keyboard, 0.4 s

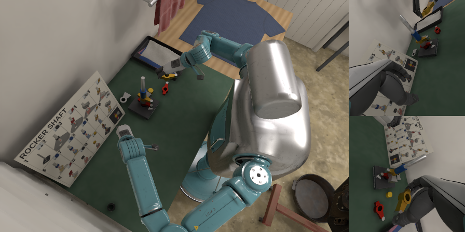R 70 834 614, -4 96 27, -99 0 -15, 74, tips 15 2 125, 22 94 125, 4 87 125. L -104 849 282, -10 99 -4, 40 0 -92, 49, tips 15 -15 125, 21 -79 126, 4 -79 126. Base. Camera 1012, 10 90 43, 99 -11 0

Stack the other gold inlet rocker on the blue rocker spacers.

R> a10 r59 s28 e9 x15
